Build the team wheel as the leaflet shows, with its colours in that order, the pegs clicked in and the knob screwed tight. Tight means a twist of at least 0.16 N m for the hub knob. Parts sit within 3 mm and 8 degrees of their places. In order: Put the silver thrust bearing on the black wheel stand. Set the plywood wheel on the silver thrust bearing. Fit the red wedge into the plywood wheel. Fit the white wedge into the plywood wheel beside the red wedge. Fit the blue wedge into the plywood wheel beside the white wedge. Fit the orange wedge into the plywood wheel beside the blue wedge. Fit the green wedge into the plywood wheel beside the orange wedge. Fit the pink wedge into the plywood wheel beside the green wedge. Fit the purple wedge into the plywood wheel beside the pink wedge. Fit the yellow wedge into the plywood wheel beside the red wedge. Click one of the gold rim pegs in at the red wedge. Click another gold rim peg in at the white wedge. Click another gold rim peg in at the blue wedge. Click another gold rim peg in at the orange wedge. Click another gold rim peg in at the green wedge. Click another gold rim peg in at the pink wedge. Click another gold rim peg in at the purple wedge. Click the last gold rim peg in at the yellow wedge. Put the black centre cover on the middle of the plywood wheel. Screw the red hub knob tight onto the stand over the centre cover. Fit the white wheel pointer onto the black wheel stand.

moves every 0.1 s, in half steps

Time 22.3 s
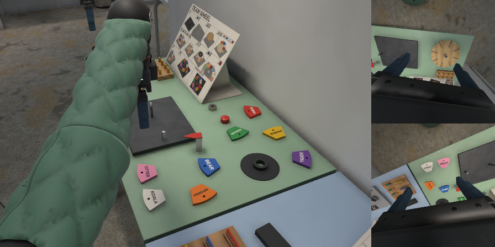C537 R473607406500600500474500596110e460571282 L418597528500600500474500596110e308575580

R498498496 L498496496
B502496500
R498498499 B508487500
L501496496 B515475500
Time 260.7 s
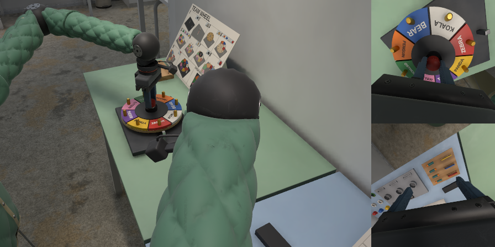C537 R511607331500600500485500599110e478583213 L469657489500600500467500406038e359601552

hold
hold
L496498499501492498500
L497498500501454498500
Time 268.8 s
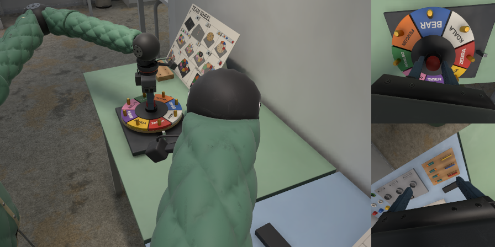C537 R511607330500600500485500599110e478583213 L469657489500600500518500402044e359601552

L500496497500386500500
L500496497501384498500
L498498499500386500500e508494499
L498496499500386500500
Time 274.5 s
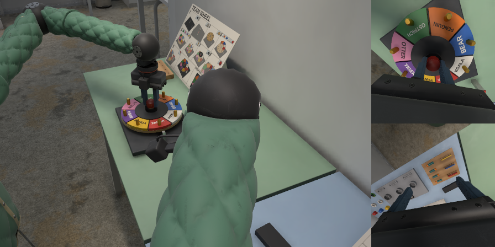C537 R511607330500600500485500599110e478583213 L469657490501600500590499456031e358600552

L496498495502616501500
L496498495502616501500
L496498495500616500500e514502498
L495498496500616500500
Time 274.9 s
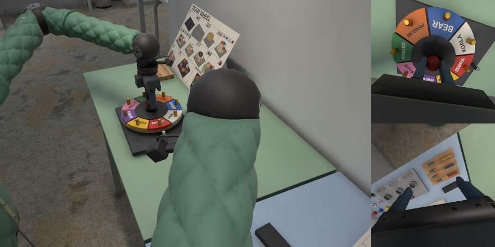C537 R511607331500600500485500599110e478583213 L469657490500600500530500405032e359600552

L497496498500620500500e511498498
L498496496500612500500
L500496497500570500500
L500498497500530500500
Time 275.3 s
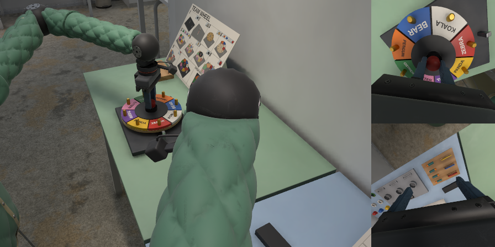C537 R511607331500600500485500599110e478583213 L468657489500600500469500405031e359601552

hold
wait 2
L497498498500502500519
hold
hold
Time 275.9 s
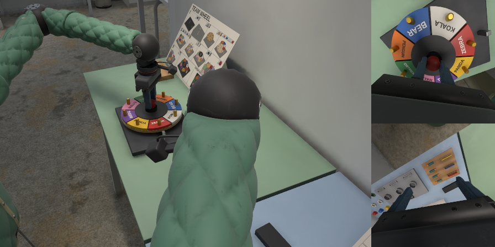C537 R511607330500600500485500599110e478583213 L468657489500600500468500405041e359601552

hold
L500496497
hold
L498490499
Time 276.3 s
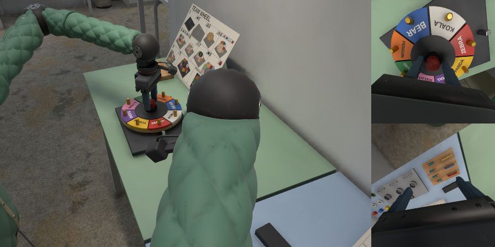C537 R511607330500600500485500599110e478583213 L468657489500600500467500406050e359601552

L498480499
L501464496500490500500
L506446489500474500500
L513446482500454500500e532466491
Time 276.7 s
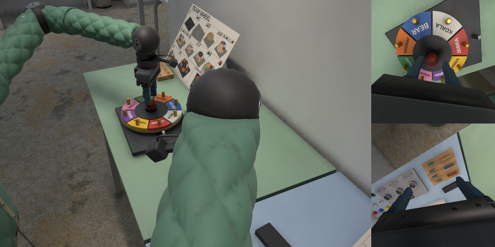C537 R511607331500600500485500599110e478583213 L469650488500600500479500402050e360600552

L525462474500434500500e547462488
L533480467500424500500e555464487
L532488464500422500500e558472486
L530492467500422500500e554472486
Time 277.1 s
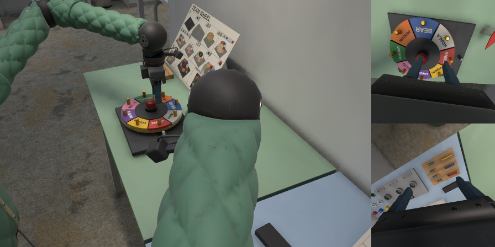C537 R512607330500600500485500599110e478583213 L476646482500600500532500405050e368593550

L529496469500420500500e551472486
L527496471500420500500e548474486
L527496468500420500500e552476484
L527498468500420500500e551478483
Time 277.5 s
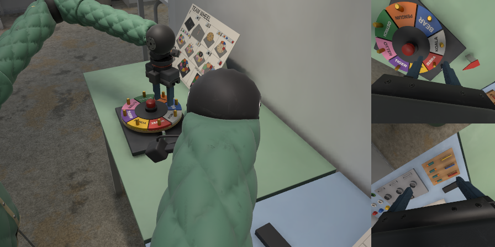C537 R511607330500600500485500599110e478583213 L482646476500600500578500438050e376587547

L527500471501420498500e549476482
L526500472501420498500e547476481
L526500472500420500500e547476481
L526500472500420500500e547478481
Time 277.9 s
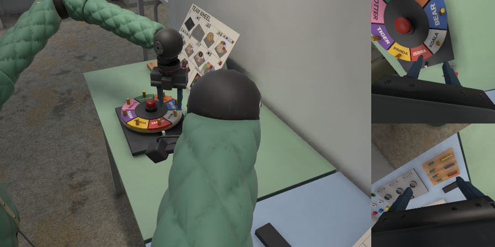C537 R511607330500600500485500599110e478583213 L488647470500600500600500490050e384582544

L526500472500418500500e549478479
L526502472500420500500e546478480
L526502472500422500500e547480478
L527502471500420500500e547476475
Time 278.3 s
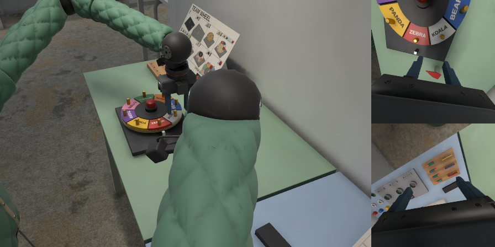C537 R511607330500600500485500599110e478583213 L494647465500600500589500546050e392577540

L525502471500420497500e545478474
L526502472501420498500e545478474
L527504471500420500500e549480472
L529504469500422500500e551480469
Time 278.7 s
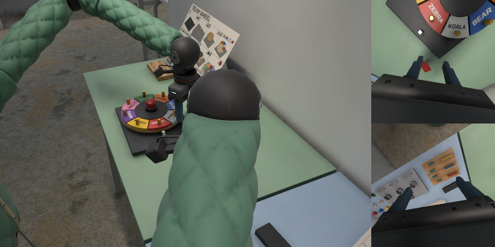C537 R511607330500600500485500599110e478583213 L500649459500600500550500587050e400572535

L531506466498420499500e553480467
L531508469498424499500e551480466
L530510470500432500500e550482468
L526512472500446500500e549490469
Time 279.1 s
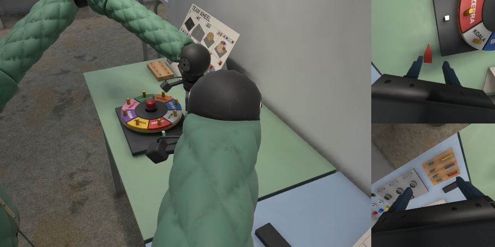C537 R512607330500600500485500599110e478583213 L507651452499600500500500600050e408567529

L522516474501466498500
L516516482500484497500
L507512490498494499500
hold
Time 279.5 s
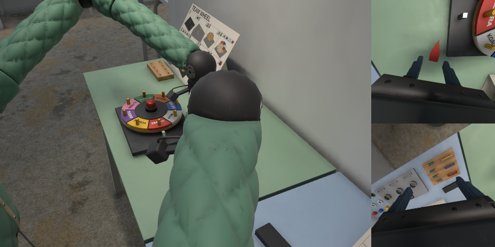C537 R512607330500600500485500599110e478583213 L510654449500600500489500599050e414566525

L497500500500500500500
hold
hold
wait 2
L498498503
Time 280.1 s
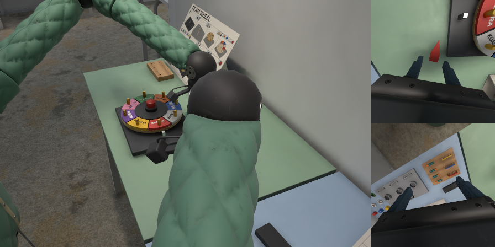C537 R512607330500600500485500599110e477583213 L510654449500600500489500599050e414567525

hold
L498496503
hold
hold
L499498502
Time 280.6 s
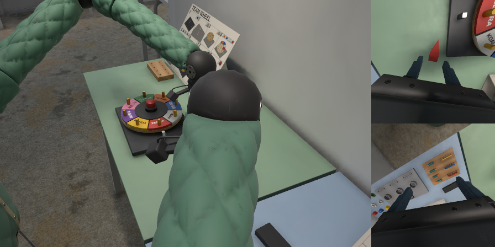C537 R512607330500600500485500599110e477583213 L510654449500600500489500599050e414567525

L499502502500500500496
L497510500
L497520500
L498530503500502500500
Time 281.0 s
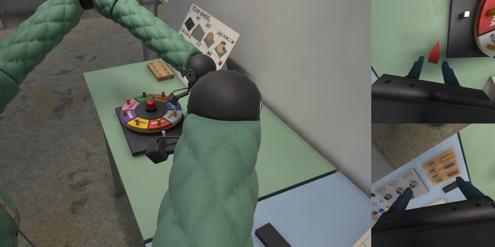C537 R512607330500600500485500599110e477583213 L510658449500600500489500599046e414568526

L498536503e520518497
L496536502e518516496
L497524500e518516496
L497512500e514512498
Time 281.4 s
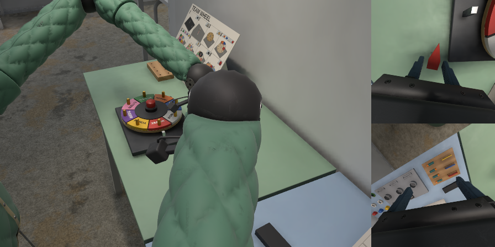C537 R512607330500600500485500599110e477583213 L510664449500600500490500599046e416570526

L497504500e512506497
L497500500
hold
hold
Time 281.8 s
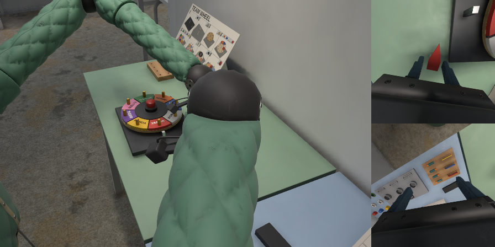C537 R512607330500600500485500599110e477583213 L510665449500600500490500599046e416570526

L499498502500502500460
L499498502500502500460
L497498500500500500460
hold
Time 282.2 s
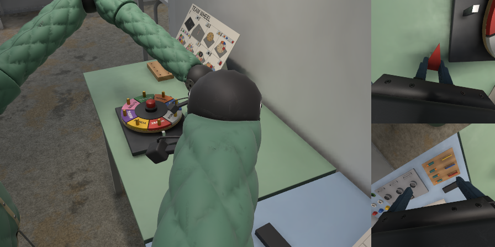C537 R512607330500600500485500599110e477583213 L510665449500600500490500600025e417570526

L497492500
L497482500498502499500
L496464502498516499500
L492444504500538500500
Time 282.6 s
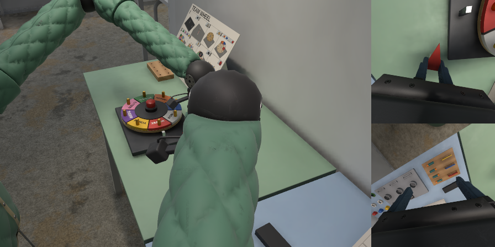C537 R512607330500600500485500599110e477583213 L510660450500600500498500600025e415570526

L484432505500558500500e485492503
L472434507500570500500e477494510
L460444510500574500500e471504518
L449456514500574500500e467514523
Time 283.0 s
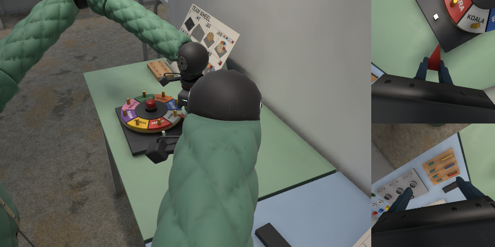C537 R511607330500600500485500599110e477583213 L504648451500600500545500589025e408569529

L439474517500574500500e462522527
L435484519500576500500e457526530
L434494518500570500500e458526529
L431498518500566500500e455528529
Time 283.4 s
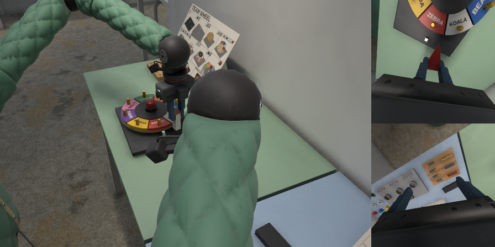C537 R512607330500600500485500599110e477583213 L491646455500600500584500554025e397573536

L438504516502550501500
L449508514502530501500
L466510509500514500500
L481508505500506500500
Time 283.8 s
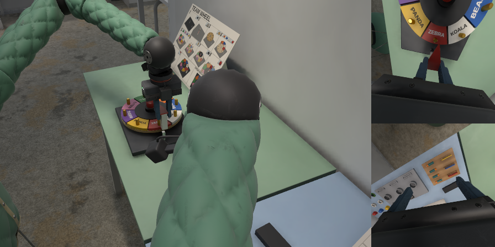C537 R511607330500600500485500599110e478583213 L482648457501600500593499537025e389577541

L492504501
hold
hold
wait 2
L498502499
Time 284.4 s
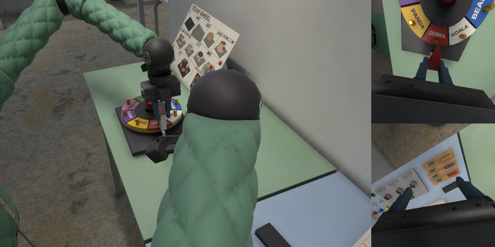C537 R511607330500600500485500599110e478583213 L481648457500600500593500536025e388578541

L501506498
L501508498
L498506499
hold
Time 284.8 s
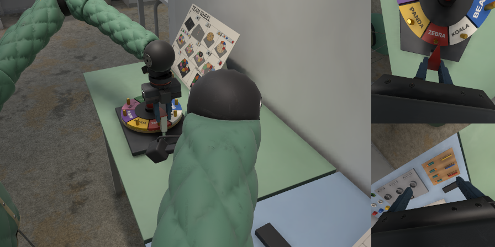C537 R512607330500600500485500599110e478583213 L482650457500600500593500536025e389579541

hold
hold
L498500499
L498504499
L497506500
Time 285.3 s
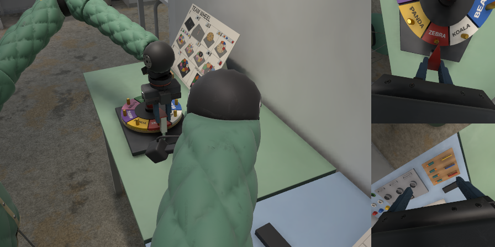C537 R511607330500600500485500599110e478583213 L481651457500600500593500536025e389579541

L497506500
L498504499
L500504500
hold
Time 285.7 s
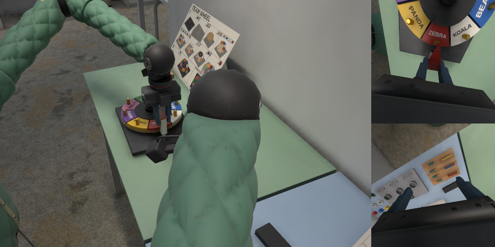C537 R511607330500600500485500599110e478583213 L481652457500600500593500536025e389580542

hold
hold
L498502499
L498510499
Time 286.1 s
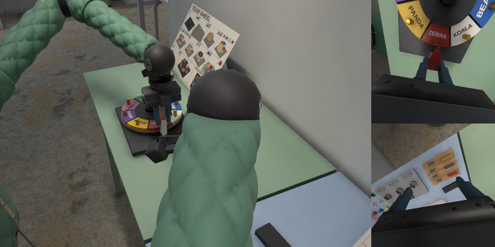C537 R511607330500600500485500599110e478583213 L481653457500600500593500536025e389580542

L500520500e512504497
L500526500e514508498
L500524500e513510500
L497524500e513510500
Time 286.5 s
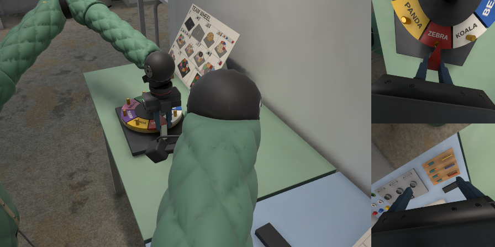C537 R511607330500600500485500599110e478583213 L481658457500600500593500536025e390581542

L497516500
hold
L500500500
hold
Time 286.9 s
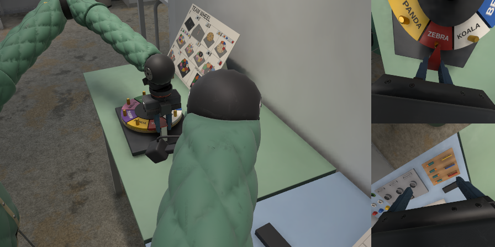C537 R511607330500600500485500599110e478583213 L481660457500600500593500536025e391582542

hold
hold
L500500500500502500540
L500500500500502500540
L500500500500500500540
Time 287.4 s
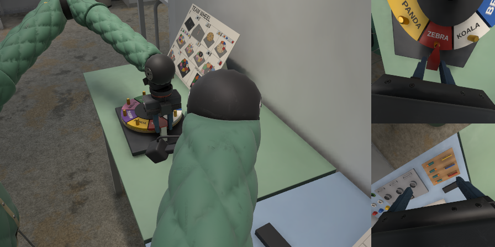C537 R512607330500600500485500599110e478583213 L482660457500600500593500536043e391582542

L498498499498500499537
hold
L496496499500500500500
L497492500
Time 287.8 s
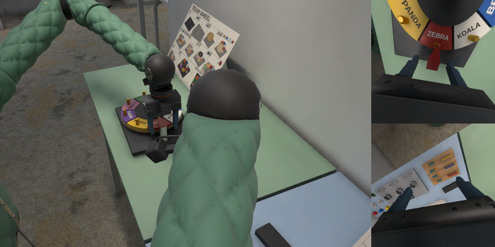C537 R511607330500600500485500599110e478583213 L481660457500600500593500536070e391582542

L497484500
L498462499
L498434499e498478493
L488410496e489468492
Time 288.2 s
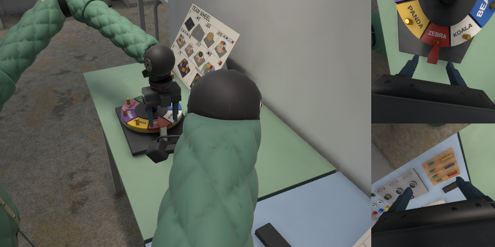C537 R512607330500600500485500599110e478583213 L481651457500600500593500536070e389580542

L471400488e480464493
L456406482
L447418477
L449438478
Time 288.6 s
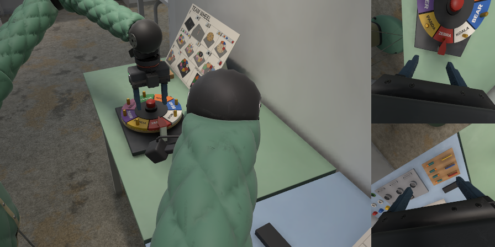C537 R511607330500600500485500599110e478583213 L472633453500600500593500536070e383574541

L458456483
L473472489
L485484493
L492492497
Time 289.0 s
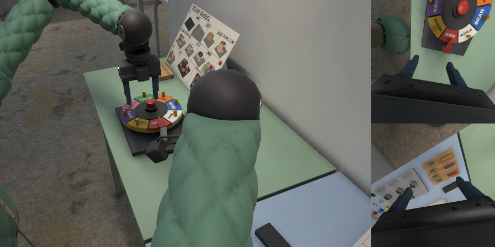C537 R512607330500600500485500599110e478583213 L468628451500600500593500536070e380572541

hold
hold
hold
hold
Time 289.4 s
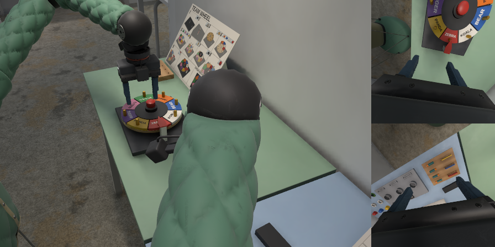C537 R511607330500600500485500599110e478583213 L467628451500600500593500536070e379572541

hold
hold
hold
hold
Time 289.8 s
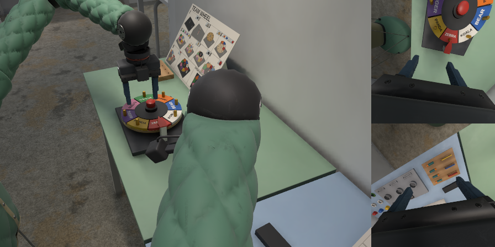C537 R511607330500600500485500599110e478583213 L467628451500600500593500536070e379572541

done
